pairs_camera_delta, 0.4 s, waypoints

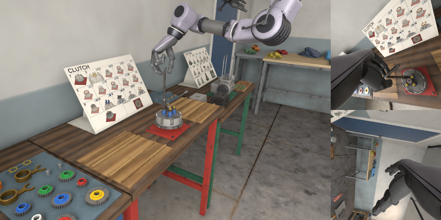R 501 -648 1458, 89 43 17, 10 -54 83, 96, tips 15 -12 123, 26 105 124, 5 106 125, -16 106 122, -40 102 103. L -3 -159 924, 13 97 19, 98 -10 -17, 20, tips 15 -29 124, 22 -64 125, 5 -64 125, -11 -40 66, -27 -37 59. Base. Camera 492, 2 -92 -40

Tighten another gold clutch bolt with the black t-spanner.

R: thumb thumb_x=+0 thumb_y=+0 thumb_z=+0 index index_x=+0 index_y=+0 index_z=+0 | L: position x=+4 y=-17 z=-12 rotation rx=+1.5 ry=-0.6 rz=+1.4 grip=-3 thumb thumb_x=+0 thumb_y=-3 thumb_z=+0 index index_x=+0 index_y=+3 index_z=+0 middle middle_x=+0 middle_y=+3 middle_z=+0 ring ring_x=+0 ring_y=-1 ring_z=+0 little little_x=+0 little_y=+0 little_z=+0 | base forward=+0 left=+0 turn_left=+0.0
